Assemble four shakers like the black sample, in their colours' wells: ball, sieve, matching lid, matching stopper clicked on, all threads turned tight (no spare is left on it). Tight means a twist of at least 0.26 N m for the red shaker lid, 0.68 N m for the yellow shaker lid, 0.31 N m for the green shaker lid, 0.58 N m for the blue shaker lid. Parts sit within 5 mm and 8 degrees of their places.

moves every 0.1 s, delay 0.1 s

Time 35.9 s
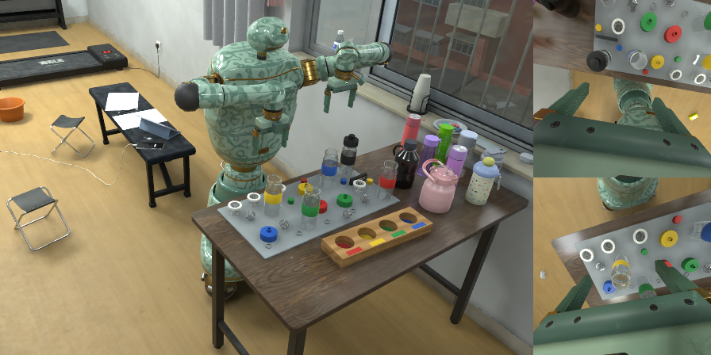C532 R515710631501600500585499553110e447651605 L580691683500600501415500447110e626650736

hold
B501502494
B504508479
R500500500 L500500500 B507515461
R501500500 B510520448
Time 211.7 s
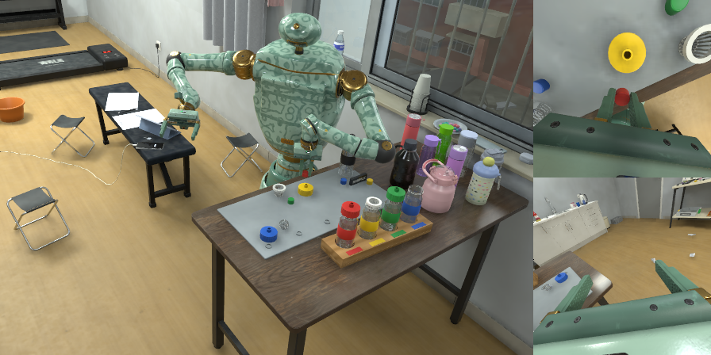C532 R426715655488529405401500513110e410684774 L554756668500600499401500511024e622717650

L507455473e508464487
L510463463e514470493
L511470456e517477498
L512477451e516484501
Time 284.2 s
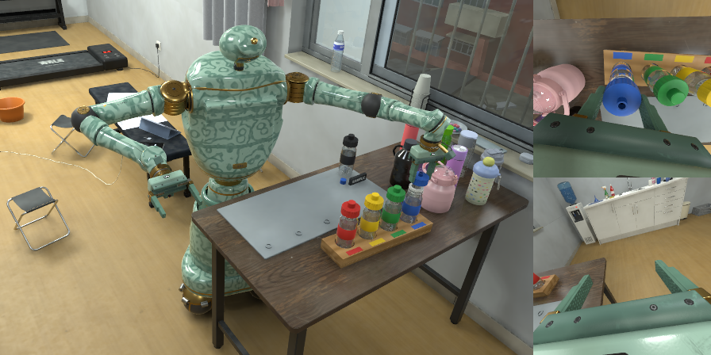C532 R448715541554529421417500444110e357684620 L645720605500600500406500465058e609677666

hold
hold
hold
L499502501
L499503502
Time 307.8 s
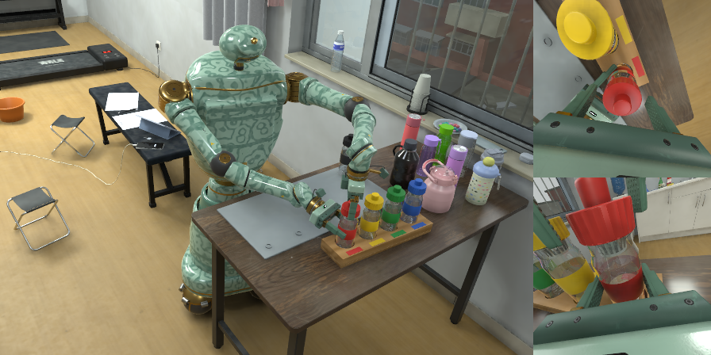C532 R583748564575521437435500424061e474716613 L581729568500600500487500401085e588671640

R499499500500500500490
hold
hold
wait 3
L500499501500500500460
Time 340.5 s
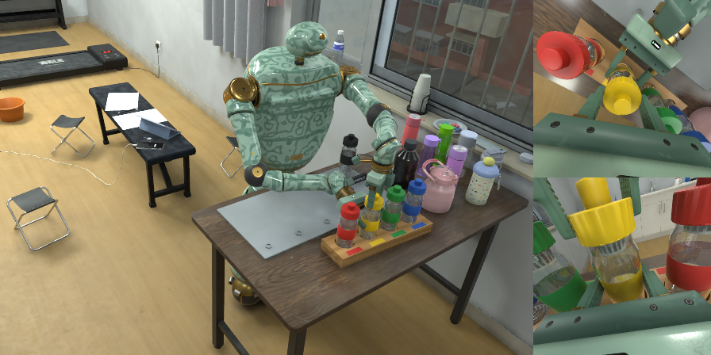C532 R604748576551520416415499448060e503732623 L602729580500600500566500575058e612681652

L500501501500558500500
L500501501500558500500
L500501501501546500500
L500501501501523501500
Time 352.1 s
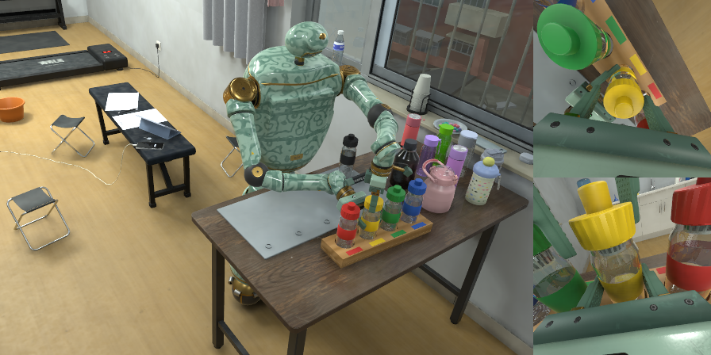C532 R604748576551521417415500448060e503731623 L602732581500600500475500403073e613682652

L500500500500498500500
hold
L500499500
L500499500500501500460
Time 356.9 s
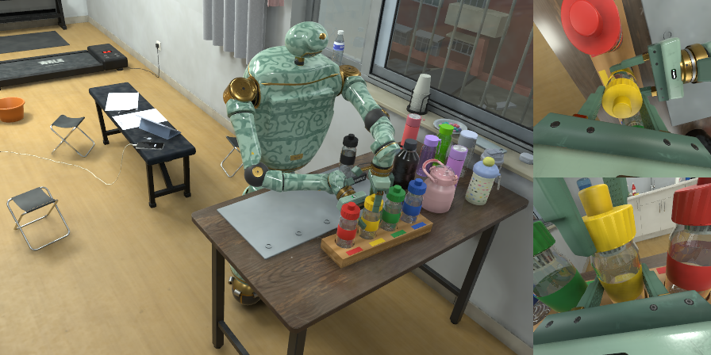C532 R604748576551521417415500448060e503732623 L602732580500600499502501600059e611687652

L500501502501509501500
L500502503501509500500
L500502502501510500500
L500501502502510501500
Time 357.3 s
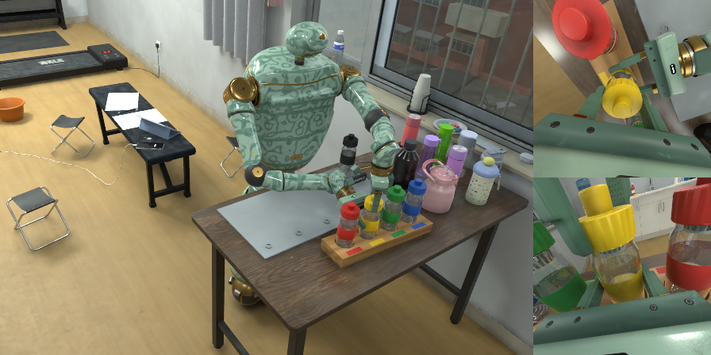C532 R603748576550521416414500449060e504732623 L602732581501600498513502599059e611687652

L500502502502508501500
L500501502501506500500
L500501502501506500500
L501502502502506501500
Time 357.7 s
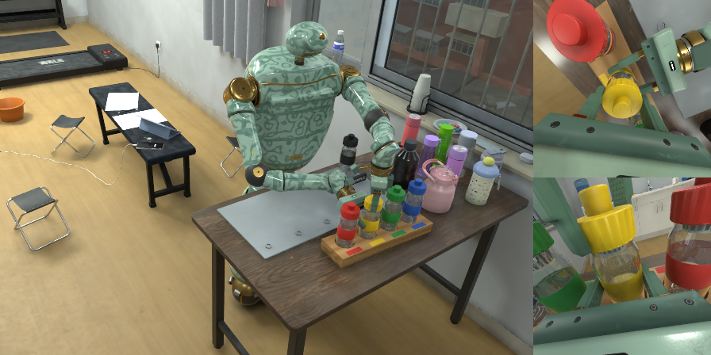C532 R603748576549521415414500450060e504732623 L602732580500600498519501598059e611687652

L501502502501506500500
R500500500500500500500 L500500500500499500500
hold
hold
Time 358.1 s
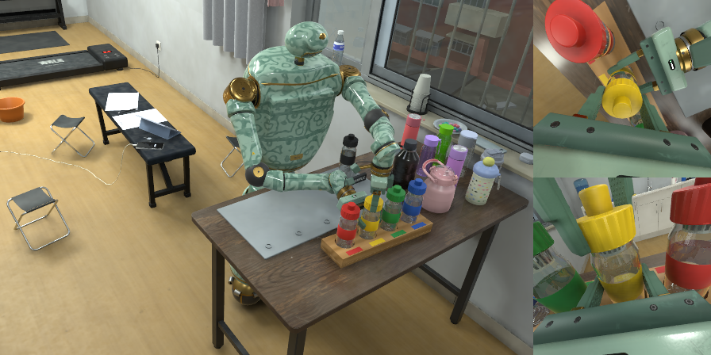C532 R603748576549521416414500450060e504732624 L602732580500600499521501598059e611687652

hold
hold
R500500500500501500522 L500500501500499500522
hold
hold
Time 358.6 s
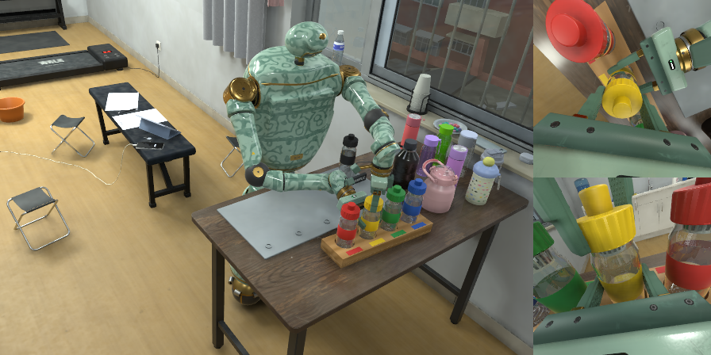C532 R603748576549521416414500450066e504732623 L602732580500600499521501598071e611687652

hold
hold
L499499500
hold
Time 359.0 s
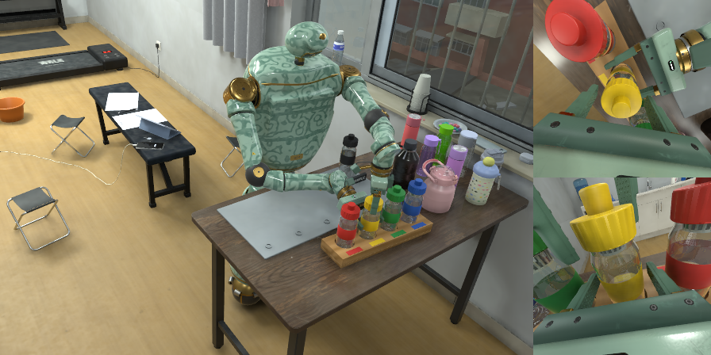C532 R603748576549521415413500450082e504732624 L602732580500600499520501598081e611687652

hold
hold
R494499510 L500487501500500500504
R488499520 L500476501500497500500
R483499529 L500471502499482500500
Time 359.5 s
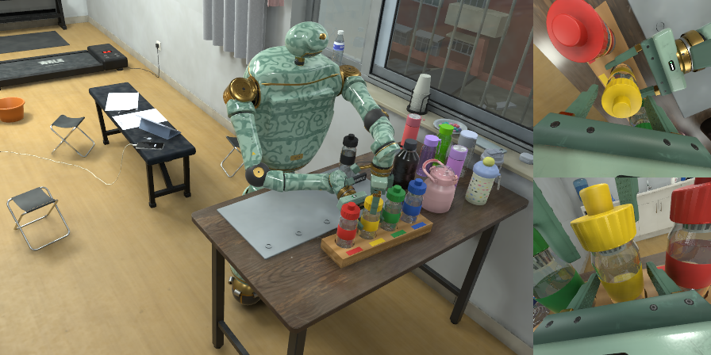C532 R603748577549522415413500450082e504733624 L602730580500600499520501598081e611686652

R485499533500499500500 L501475502500465500500
R499499534499495500500 L504478503500455501500
R516499532499491500500 L504479504500452501500
R529499528500488500500 L508480505500451501500
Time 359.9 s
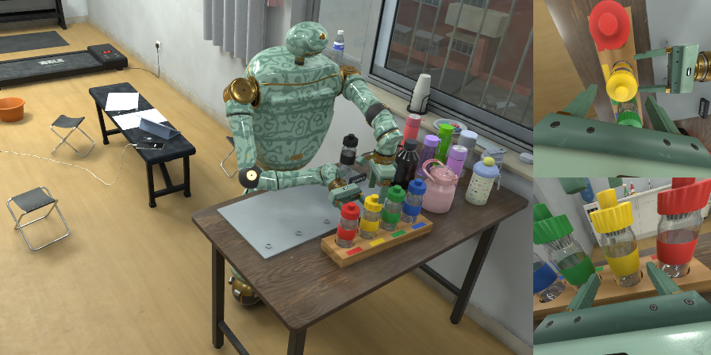C532 R598748590551521417415500447082e498738628 L603720581500600498478502598085e612680652

R532499523500487500500 L511481507500452501500
R529499519500489499500 L513484508500452501500
R522499514500491499500 L514486509500452501500
R512498508500495500500 L516489510501451501500
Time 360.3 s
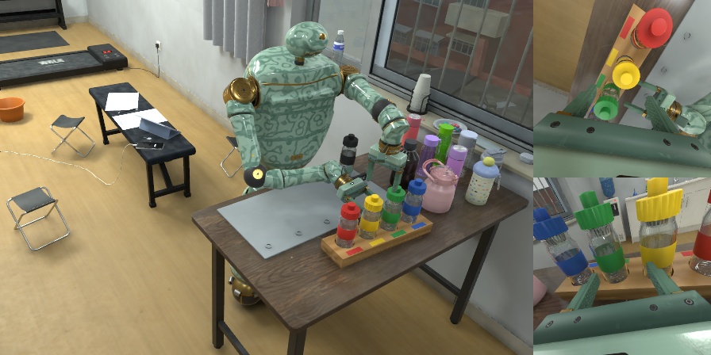C532 R610748600564521426425500434082e504736628 L607712583500600498421501561085e617677653

L517492511501451501500
R500500501 L518494512500452501500
L519496512500452501500
L519499512500452501500
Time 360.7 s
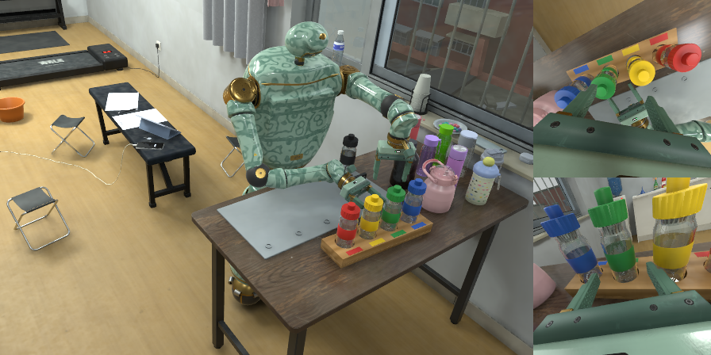C532 R613748602567521429428500431082e505735627 L614709588500600498400500496085e626673657

L518503511500452501500
L515509509500451501500
L512514507500452501500
L507517504500454501500
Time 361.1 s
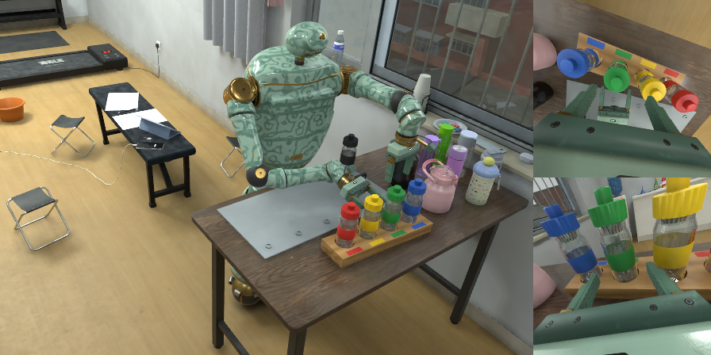C532 R613748602567521429428500431082e505735627 L621710592501600498427499432085e635671662

L504517502500458501500
L501511501500474501500
hold
hold
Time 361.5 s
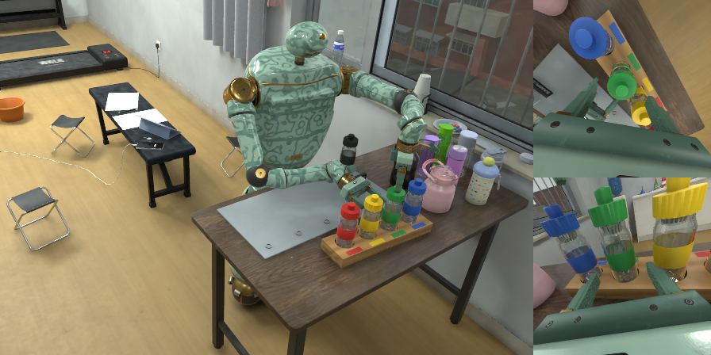C532 R613748602567521429428500431082e505735627 L623717593500600499474499403085e638672664

L500499501
R501500499 L500500501
R508500492 L501507500
R517501484e515488494 L502515499
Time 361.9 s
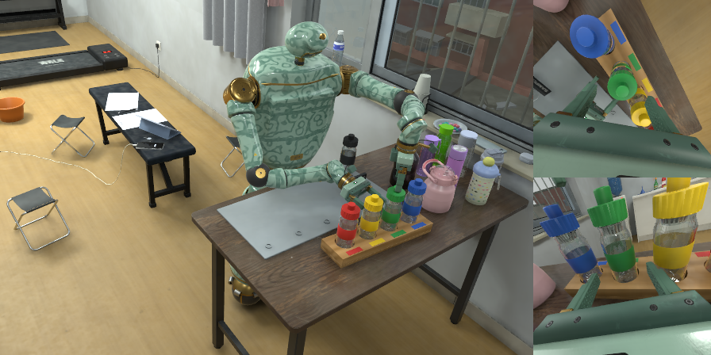C532 R614748602567521429428500431082e505735627 L623717594500600499475499403085e638672664

R522501478 L502521499
R523500477 L500522500
R520499480 L499518501
R515499484 L500513501
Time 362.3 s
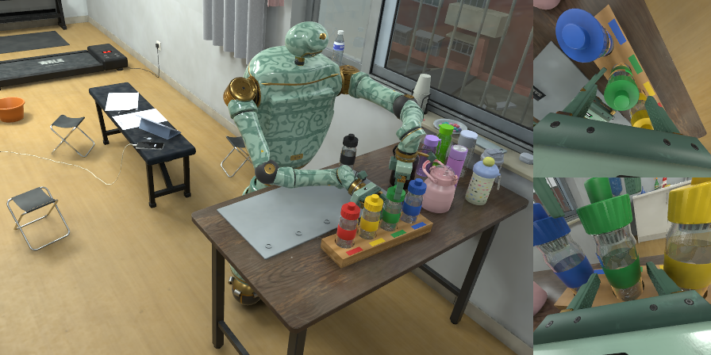C532 R623748593567521429427500431082e513730625 L624726593500600499475499403085e638676664

R508499491 L500507500
hold
hold
R499499500
hold
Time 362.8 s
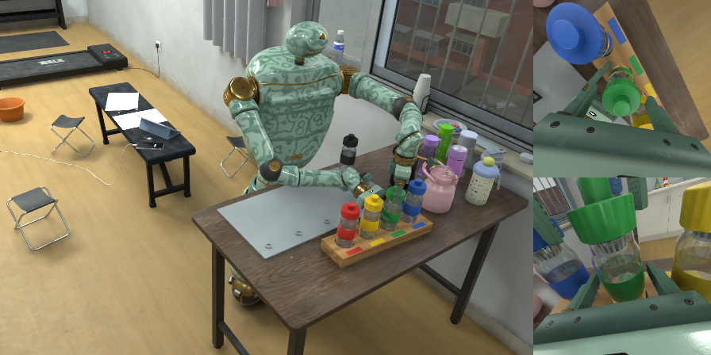C532 R626748589567521429428500431082e517727625 L624729593500600499474499403085e638679664

L500499501
hold
R500499500
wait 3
R499499501500500500460
R499499500500500500460
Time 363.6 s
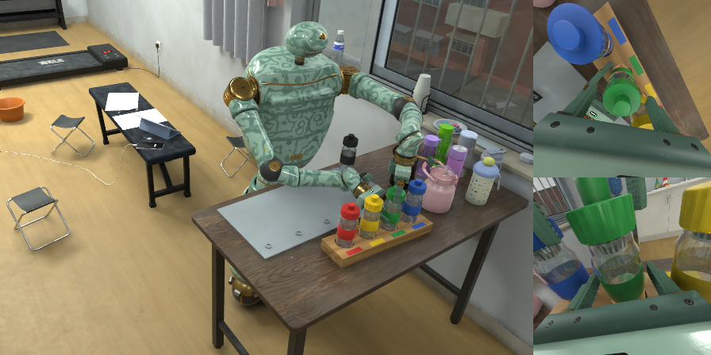C532 R626748589567521429428500431082e517727625 L624729593500600499474499403085e639679664

R499500500500500500460
R500500500499500500490
R500500500499500500490
R500500500500500500490
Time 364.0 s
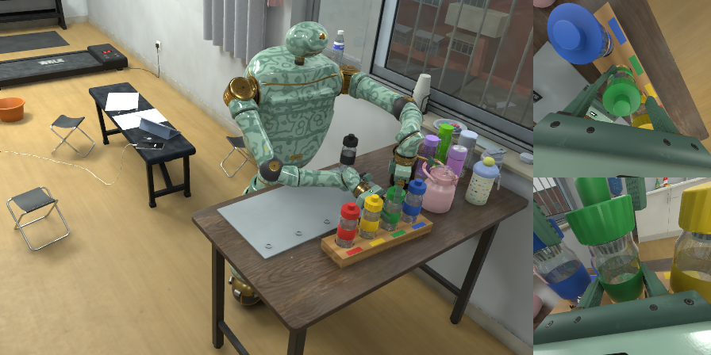C532 R626748589567521429428500431060e517727625 L624729593500600499474499403085e639679664

hold
hold
hold
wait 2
L500499500500500500460
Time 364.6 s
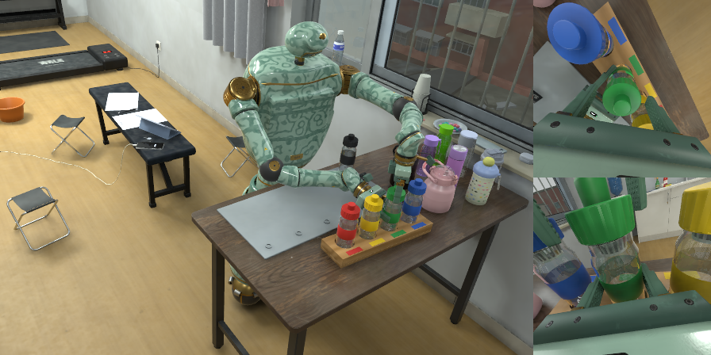C532 R626748589567521429428500431060e517727625 L624729593500600499474499403085e639679664

L500499500500500500460
L499500500500500500460
L499500501500500500490
L499501501500500500490
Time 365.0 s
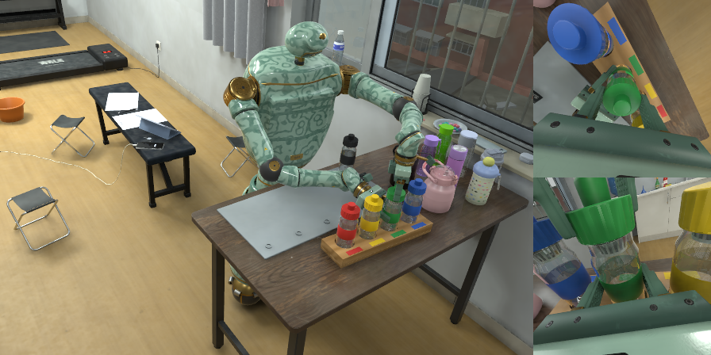C532 R626748589567521429428500431060e517727625 L624729593500600499474499403059e638679664

L500501500500500500490
hold
L500502500
L500502501500512500500
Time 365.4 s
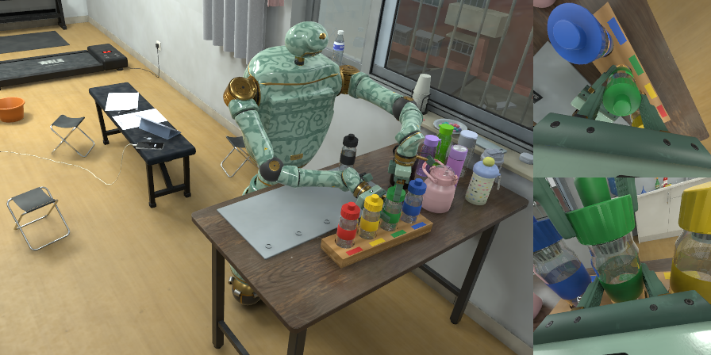C532 R626748589567521429428500431060e517727625 L624729593500600499474499403059e638679664

L500501501500534499500
L500502500500551499500
L500502500500557499500
L500501501500559499500
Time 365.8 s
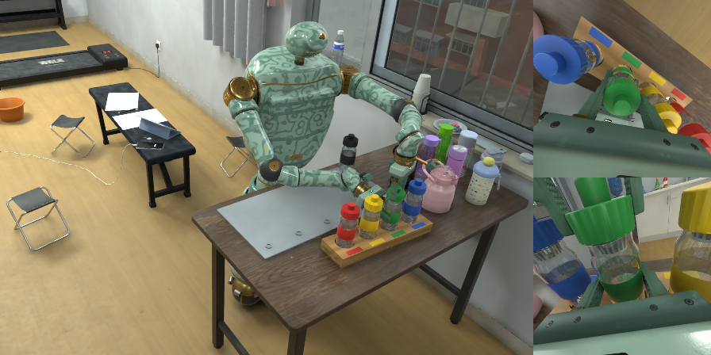C532 R626748589567521429428500431060e517727625 L624729593500600499430499428059e638681664

L500501501500559498500
L500501501500559498500
L501502501500558498500
L501502500500558498500
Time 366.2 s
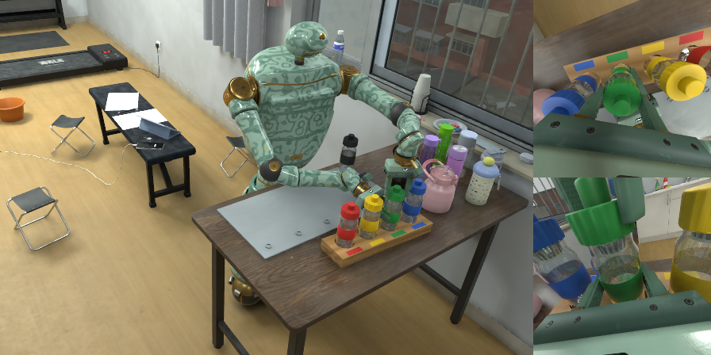C532 R626748589568520429428500431060e517727625 L623729593499600499400499504059e637685664

L501501500500557498500
L501501500499558498500
L502502501499559498500
L502501500498558498500
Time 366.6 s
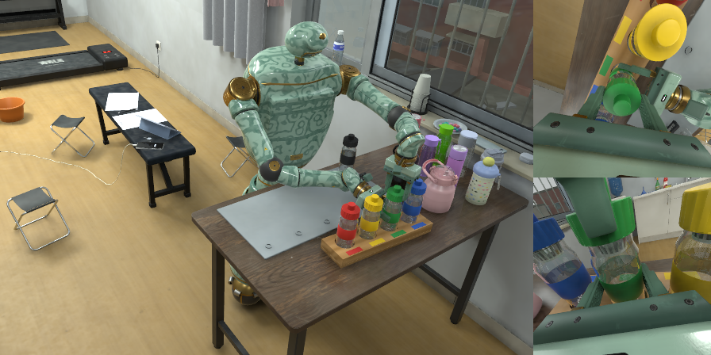C532 R626748589567520429428499431060e517727625 L623729593499600500436499576059e636688663

L502501500498557498500
L502501500498558498500
L501501499498559498500
L501501499498559498500
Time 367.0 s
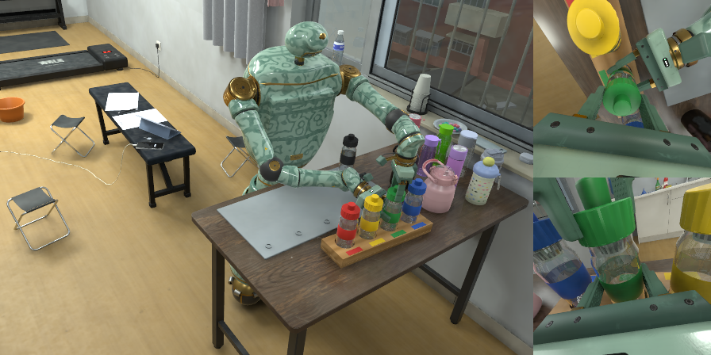C532 R626748589567521429428499431060e517727625 L624729594499600501523500597059e633692662

L501501499498558499500
L501501499497558499500
L501501499497558500500
L500500499498558500500
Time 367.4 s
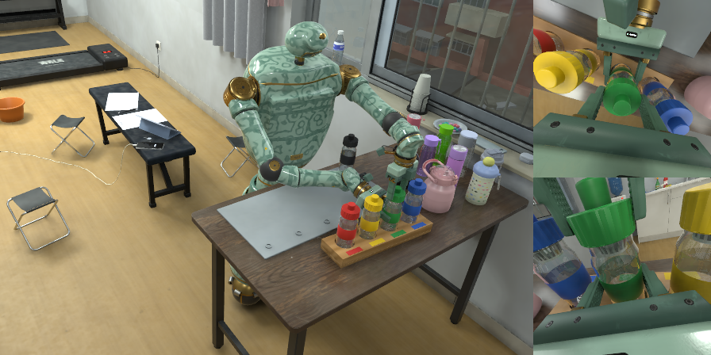C532 R626748589567521429428499431060e517727625 L624729594501600500582499557059e631694662

L500500499498558500500
L500500499498546501500
L500500499498523501500
hold
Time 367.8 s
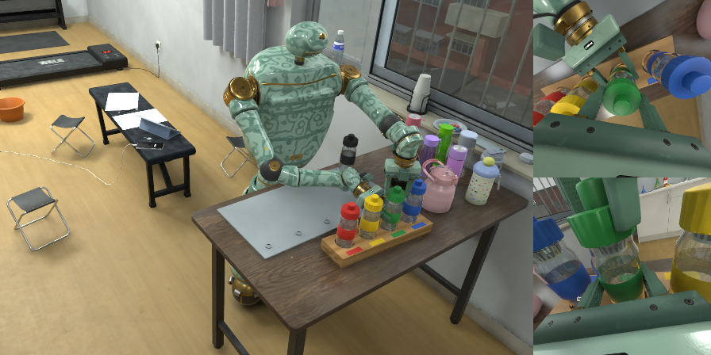C532 R626748589567521429428499431060e517727625 L624729593501600500600499490059e630696661

hold
L499500500499500501514
hold
hold
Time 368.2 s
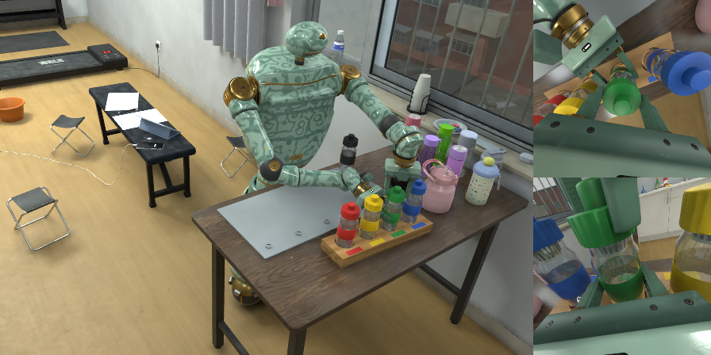C532 R626748589567521429428500431060e517727625 L624729593501600500599499488072e629697661

hold
L500499500499496500500
L500499500499476500500e507494502
L500500500500456500500
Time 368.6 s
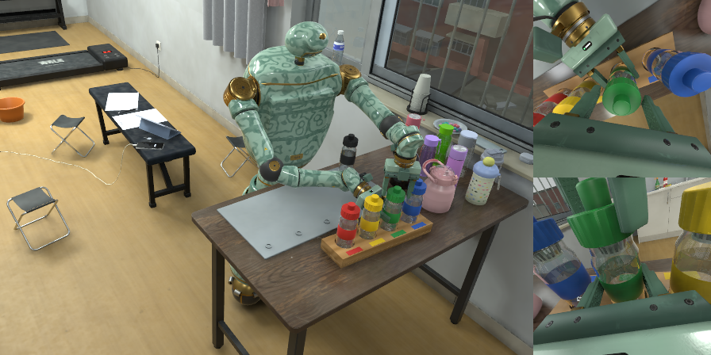C532 R626748589567521429428500431060e517727625 L624729593501600499600499494073e630697662

L500500500500445500500
L499500500500442501500
L500499501500442501500
L501499501500443500500
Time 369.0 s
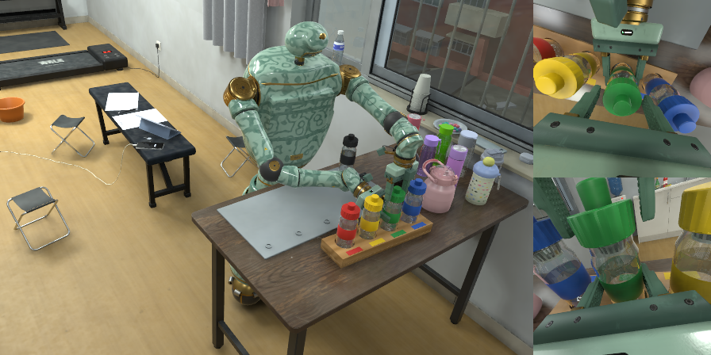C532 R626748589567521429428500431060e517727625 L624729593501600499575500566073e633693662

L500500500500443500500
L499500500500442500500
L500500501500442500500
L500500501500442500500
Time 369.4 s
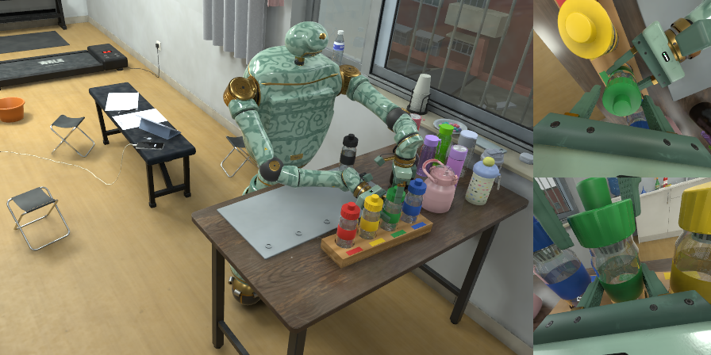C532 R626748589567521429428500431060e517727625 L624730593501600500502500600073e635689663

L500500500500442501500
L499500500500443501500
L499500500500443500500e501495500
L499500501500442500500
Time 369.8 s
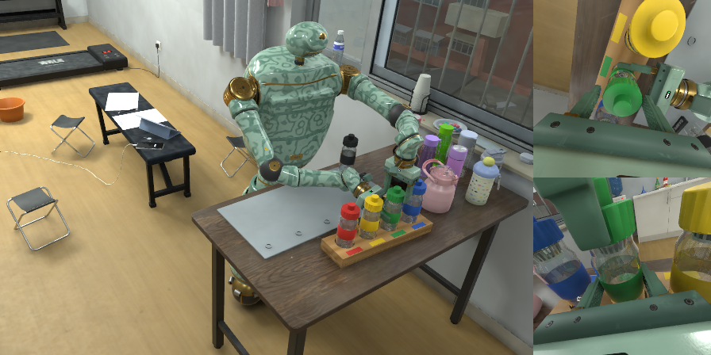C532 R626748589567521429428500431060e517727625 L624730593501600501427500569073e636686663

L500500500500442501500
L500499500500443501500
L500499500500442500500
L500500501500442500500
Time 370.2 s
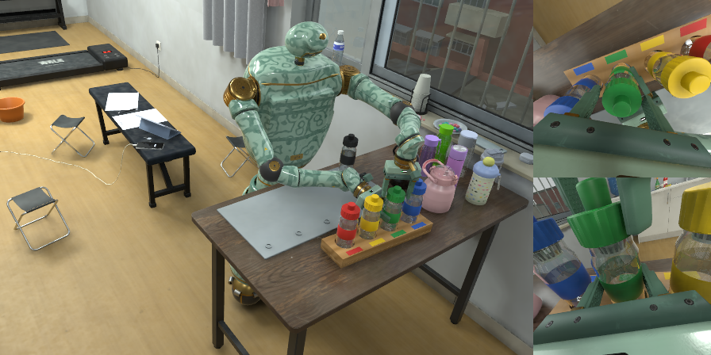C532 R626748589567521429428500431060e517727625 L624730593500600501400500493073e637683663

L499500500499443501500
L499500500499443501500
L499500500500442500500
L500500500500446499500
